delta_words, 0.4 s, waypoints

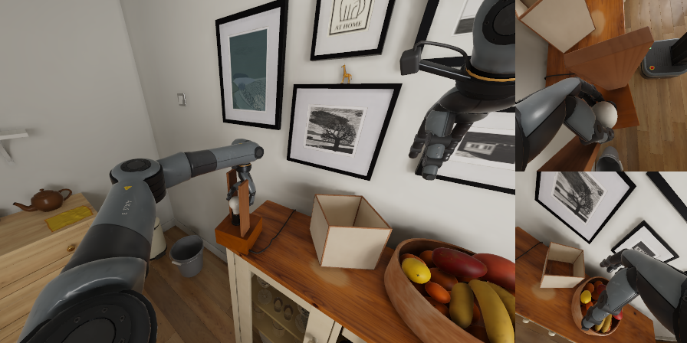R 311 115 298, 0 100 0, 59 0 81, 96, tips 17 -13 122, 29 106 123, 6 107 125, -18 107 121. L -86 405 589, -59 81 -6, -81 -58 7, 48, tips 17 -13 123, 26 -79 125, 6 -77 124, -13 -40 59. Camera 585, 0 41 91, 100 0 0

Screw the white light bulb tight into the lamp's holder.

R away 1 L up 1 tipaway 0 open 3t500501500i500498500m500498500r500500500
